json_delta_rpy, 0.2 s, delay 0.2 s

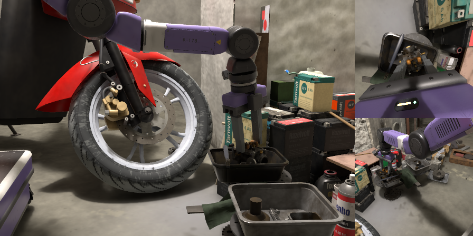R 977 -19 257, 16 7 -99, 89 42 17, 50. Camera 653 -882 543, 15 96 -23, 99 -16 -1

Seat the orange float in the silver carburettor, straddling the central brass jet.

{"arm": {"position": {"x": -1.1, "y": -0.3, "z": 8.7}, "rotation": {"roll": -0.9, "pitch": 0.8, "yaw": 0.1}}}
